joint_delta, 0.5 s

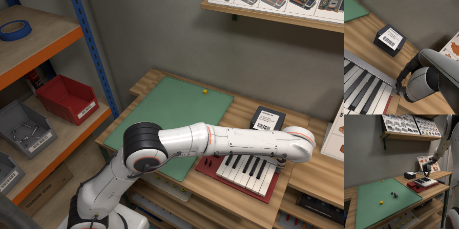R joints 53 32 78 19 58 -83, 565 -487 947, -2 -1 -100, 100 -7 -2, 2, tips 17 49 176, 26 81 179, 9 63 99, -14 58 88, -31 58 79. Torso joints 443. Base. Camera -86 -450 1801, 58 38 -71, 47 -88 -9

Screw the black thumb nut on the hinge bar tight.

R500500500500500500508t505494499i496505500m500500500r500500500l500500500 B500500500
